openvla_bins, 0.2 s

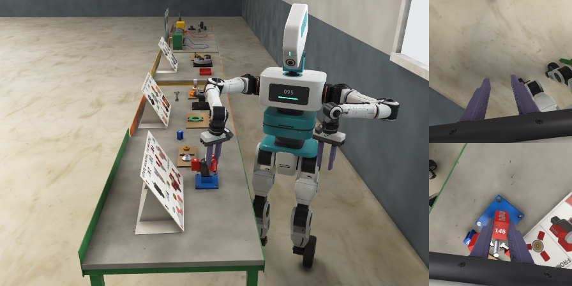R -9 89 1816, -10 83 55, -84 23 -49, 28. L 492 99 1763, -1 90 43, -76 -28 59, 43. Base. Camera 989, 0 -90 -43

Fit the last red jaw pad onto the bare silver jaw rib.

128 132 130 128 128 128 1 128 128 128 128 128 128 85 128 128 128
